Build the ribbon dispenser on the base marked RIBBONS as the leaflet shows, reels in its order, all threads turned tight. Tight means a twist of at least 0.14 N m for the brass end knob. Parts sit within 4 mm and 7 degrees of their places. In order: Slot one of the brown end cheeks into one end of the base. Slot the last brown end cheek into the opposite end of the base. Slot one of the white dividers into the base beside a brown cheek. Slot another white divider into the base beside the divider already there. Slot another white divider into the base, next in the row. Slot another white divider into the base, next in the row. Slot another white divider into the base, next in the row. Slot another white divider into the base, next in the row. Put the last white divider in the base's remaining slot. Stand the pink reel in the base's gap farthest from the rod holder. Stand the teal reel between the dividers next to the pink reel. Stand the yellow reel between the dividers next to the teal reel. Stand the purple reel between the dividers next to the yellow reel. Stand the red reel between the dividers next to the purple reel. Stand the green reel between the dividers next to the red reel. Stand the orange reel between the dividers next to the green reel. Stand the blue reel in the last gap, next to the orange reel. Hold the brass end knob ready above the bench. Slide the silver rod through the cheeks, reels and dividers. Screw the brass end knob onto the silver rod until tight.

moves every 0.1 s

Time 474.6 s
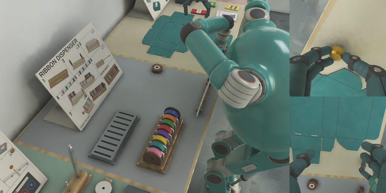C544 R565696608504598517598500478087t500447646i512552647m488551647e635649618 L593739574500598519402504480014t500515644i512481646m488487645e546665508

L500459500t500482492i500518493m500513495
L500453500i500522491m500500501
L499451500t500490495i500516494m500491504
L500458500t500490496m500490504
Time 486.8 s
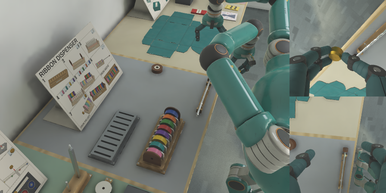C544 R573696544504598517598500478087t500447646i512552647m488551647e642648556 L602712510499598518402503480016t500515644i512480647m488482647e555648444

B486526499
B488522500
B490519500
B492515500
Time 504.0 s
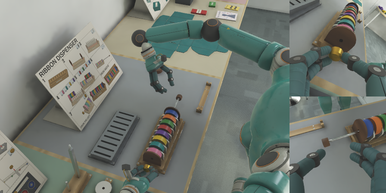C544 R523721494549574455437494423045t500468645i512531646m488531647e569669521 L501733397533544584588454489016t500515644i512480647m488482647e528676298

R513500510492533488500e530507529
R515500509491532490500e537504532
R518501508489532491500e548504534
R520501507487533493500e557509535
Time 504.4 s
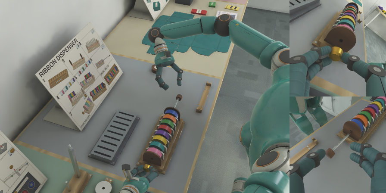C544 R530721497526557422405499468045t500468645i512531646m488531647e585671534 L501733397533544584588454489016t500515644i512480647m488482647e528676298

R521501507487533496500e568515533
R521501507487533498500e573514527
R521501506486533501500e575510520
R518507504487529502500e564509512
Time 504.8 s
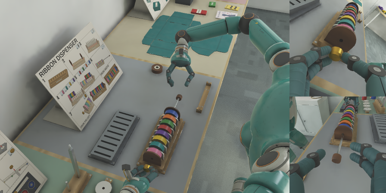C544 R537722499484539409401500517045t500468645i512531646m488531647e615676546 L501733397533544584588454489016t500515644i512480647m488482647e528676298

R514516503491522502500e548518505
R511521502493517502500e539525500
R509524503495513502500e529526498
R505526502497507501500e515526497
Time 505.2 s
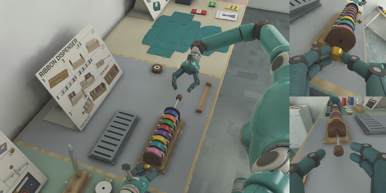C544 R541731500462530412408500540045t500468645i512531646m488531647e633684547 L501733397533544584588454489016t500515644i512480647m488482647e528675298

R502522500e505522497
R500510500500501501500e502512498
hold
R501501500500500500500
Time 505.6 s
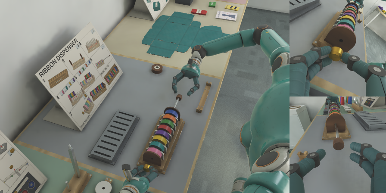C544 R541735500461529413409499541045t500468645i512531646m488531647e634690546 L501733397533544584588454489016t500515644i512480647m488482647e528676298

hold
R498501497t500505500i500495500m500495500
R494504490e497511498
R493505484t500505500m500495500e498518496
R493504484t500506499i500496499m500495499e498517496
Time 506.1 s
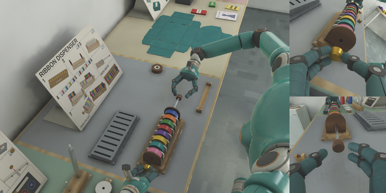C544 R540737496461529413409500540037t500473645i512526646m488526647e633695545 L501733397533544584588454489016t500515644i512480647m488482647e528676298

R495501488t500501500i500499500m500499500e498512497
R498501494
hold
R500500500
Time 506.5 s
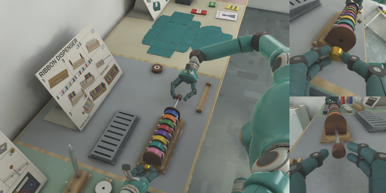C544 R538737493461529413409499541034t500474645i512525646m488525647e633698544 L501733397533544584588454489016t500515644i512480647m488482647e528676299

hold
Rt500507500i500493500m500492500
R500499501t500511500i500489500m500489500
Rt500502500i500499500m500498500e501503499
Rt500511496i500491497m500491497
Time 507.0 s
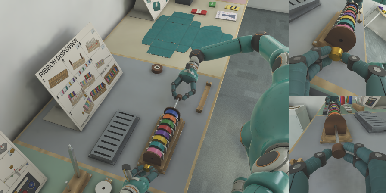C544 R538737493461529413409500541022t500480645i512520646m488519647e633698544 L501732397533544584588454489016t500515644i512480647m488482647e528676298

R500500500t500522490i500483494m500483493
Rt500530484i500476490m500475489
Rt500527485
Ri500477490m500478490
Rt500526486
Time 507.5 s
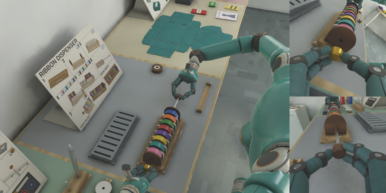C544 R538737493461529413409500541015t500484644i512517645m488515646e633698544 L501733397533544584588454489016t500515644i512480647m488482647e528676299

hold
hold
R502498497
R503497495e504503499
R501498494e503507498
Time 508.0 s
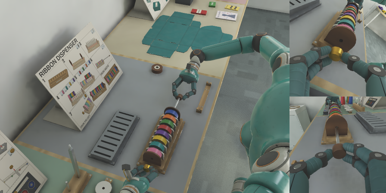C544 R539736492461529413409500541015t500484644i512517645m488515646e634699544 L501733397533544584588454489016t500515644i512480647m488482647e528676299

R498499493e500509498
R496500490501500502500e499511497
R495500487502500504500e500514495
R495500486503499506500
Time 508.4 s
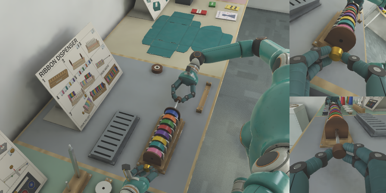C544 R537736487460529413409495541015t500484644i512517645m488515646e635704542 L501732397533544584588454489016t500515644i512480647m488482647e528676298

R495501486503499508500
R494500486504500510500
R495500486505500512500
R495501486506500514500
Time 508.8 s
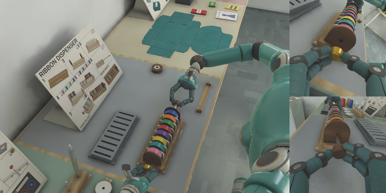C544 R535736482456528415410481540015t500484644i512517645m488515646e634708541 L501733397533544584588454489016t500515644i512480647m488482647e528676299

R495502486506500515500
R495501486507500518500
R495501486508500520500
R495502486509500521500
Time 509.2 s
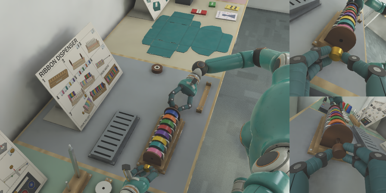C544 R532736475448523418421450536015t500484644i512517645m488515646e636714537 L501733397533544584588454489016t500515644i512480647m488482647e528676299

R495502487510500523500e504518490
R495502488510500523500
R496503490509500520500
R498503494505500511500
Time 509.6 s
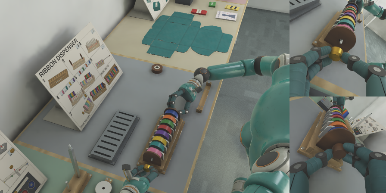C544 R530736470441516421441424528015t500485644i512517645m488515646e638723532 L501733397533544584588454489016t500515644i512480647m488482647e528676298

R499502497502500503500
hold
R500502500
hold
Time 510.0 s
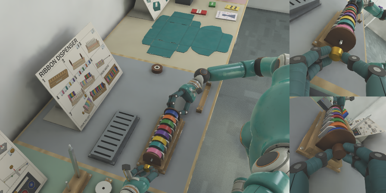C544 R530736470441516421442423527015t500484644i512517645m488515646e638724532 L501733397533544584588454489016t500515644i512480647m488482647e528676298

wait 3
Rt500524487m500479491
Rt500512495i500489496m500490496
Rt500499500i500500501m500500501
Rt500498500i500501500m500502500
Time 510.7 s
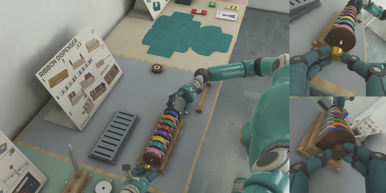C544 R530736470441516421442423527016t500484644i512518646m488516646e638724532 L501733397533544584588454489016t500515644i512480647m488482647e528676298

Rt500497500i500502500m500502500
Rt500497500i500503499m500503499
R500501500500500500500t500491501i500508500m500511500
Rt500487501i500512500m500515500
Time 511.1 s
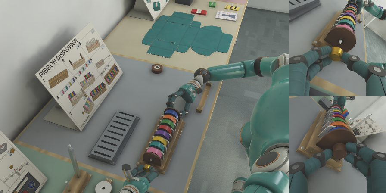C544 R530737470441516421442423527024t500481644i512523646m488521646e638724532 L501733397533544584588454489016t500515644i512480647m488482647e528676298

Rt500484502i500509501m500511501
Rt500483502i500504500m500505500
Rt500482502
Rt500481503
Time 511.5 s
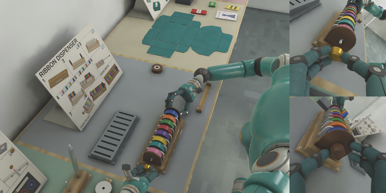C544 R529736471441516421443423527038t500476643i512531646m488531646e638724532 L501733397533544584588454489016t500515644i512480647m488482647e528676298

Rt500480503
Rt500479503
Rt500478503
Rt500477503
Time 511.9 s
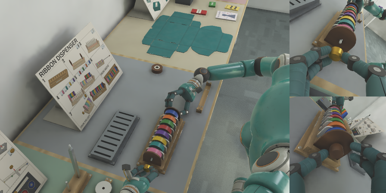C544 R529736471441516421443423528040t500474644i512531646m488531646e638724532 L501733397533544584588454489016t500515644i512480647m488482647e528676298

Rt500476503
Rt500475502
Rt500474502
R505506502t500473502
R509506511t500473502
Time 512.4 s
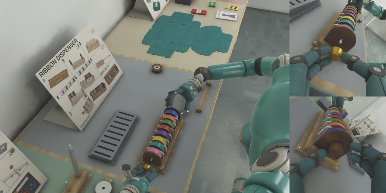C544 R530736473441516421442423527047t500466645i512531646m488531646e638724532 L501733397533544584588454489016t500515644i512480647m488482647e528676298

R510506519t500474501
R509500522t500496500
R510501525t500508500e511494502
R510501526t500512500e510493502
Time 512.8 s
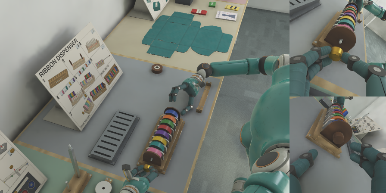C544 R535737482441516421442423527059t500455646i512531646m488531646e644722532 L501732397533544584588454489016t500515644i512480647m488482647e528676298

R510499526t500513500e509494502
R510499524t500510499e509496501
R510500524t500507499e507495502
R510500524499499498500
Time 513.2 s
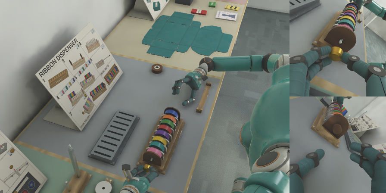C544 R539737493441517421442424527047t500467646i512531646m488531646e648720533 L501733397533544584588454489016t500515644i512480647m488482647e528676298

R508499520497499494500
R505499513496500490500
R502498507495500488500
R500498502495500487500
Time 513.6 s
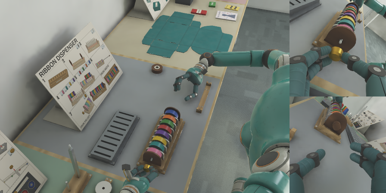C544 R541736498444520419431435532046t500468645i512531646m488531646e648715535 L501733397533544584588454489016t500515644i512480647m488482647e528676298

R500498501495500486500
R500499501494500486500
R500499501494500487500
R500499501495500487500
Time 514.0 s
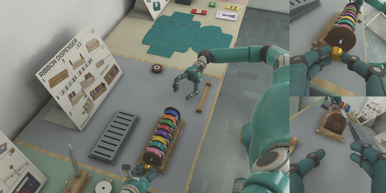C544 R541736499449524417419453536046t500468645i512531646m488531646e645711538 L501733397533544584588454489016t500515644i512480647m488482647e528676298

R500498501495500487500
R500499501495500487500e494496503
R501499501495500487500
R500499501495500487500
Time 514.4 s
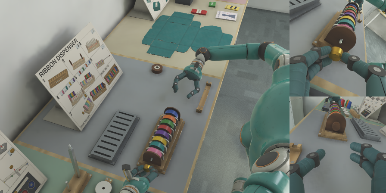C544 R541735499454527416412473539046t500468645i512531646m488531646e643708540 L501733397533544584588454489016t500515644i512480647m488482647e528676298

R500499502495500487500
R500499502494500487500
R500499501495500487500
R500498501495500488500
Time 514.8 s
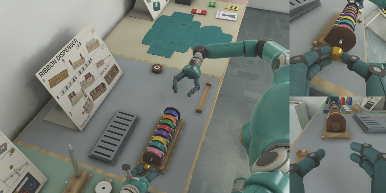C544 R541735500460529413409494541046t500468645i512531646m488531646e639705542 L501733397533544584588454489016t500515644i512480647m488482647e528676298

R500499500496500491500
hold
hold
R500500499
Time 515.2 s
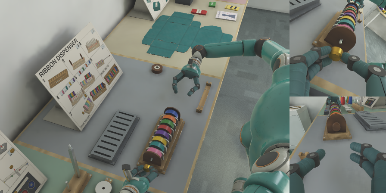C544 R541735499461529413409500541046t500468645i512531646m488531646e638704542 L501733397533544584588454489016t500515644i512480647m488482647e528676298

R497500492t500505500i500496500m500496500
R494500485
R492500480t500505500m500496500
R491500478i500499500m500499500
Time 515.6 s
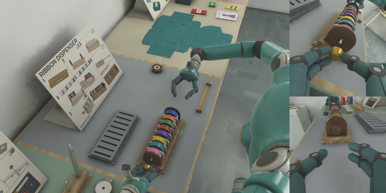C544 R539735494461529413409500541038t500472645i512527646m488527646e636706542 L501733397533544584588454489016t500515644i512480647m488482647e528676298

R491501478t500511497i500492499m500492499
R491500479t500503499i500498500m500498500
R491500478t500510497i500492498m500492498
R491500478t500495502i500502501m500502501
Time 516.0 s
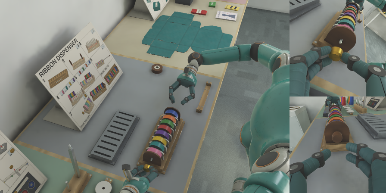C544 R535735483461529412409500540024t500480643i512522645m488522645e633709541 L501733397533544584588454489016t500515644i512480647m488482647e528676298

R491500479i500502501
R492501479e490501499
R493500482e491500499
R494500486t500499500
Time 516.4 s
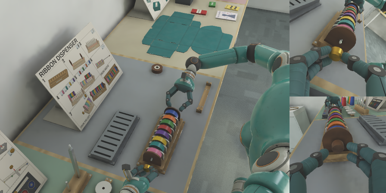C544 R531735475461529412409500540033t500474646i512524646m488525647e628710540 L501732397533544584588454489016t500515644i512480647m488482647e528676298

R496500492
R499500497
hold
hold
Rt500505500i500496500m500495500
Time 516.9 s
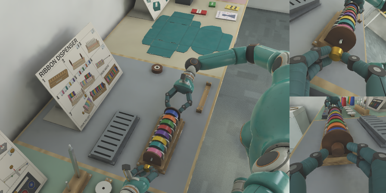C544 R531735473461529413409500540034t500474646i512525646m488525647e627710539 L501733397533544584588454489016t500515644i512480647m488482647e528676299

Rt500511500i500489500m500489500
Rt500508498i500494499m500494499
Rt500502500i500498500m500497500
Rt500502499i500499499m500498499
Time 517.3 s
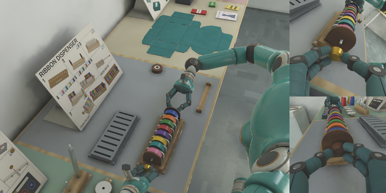C544 R531735473461529413409500540019t500482645i512518646m488518646e627710539 L501733397533544584588454489016t500515644i512480647m488482647e528676299

Rt500514495i500490497m500489496
Rt500525488i500481492m500480492
Rt500498501i500502501m500501501
Rt500496503i500502502m500502502
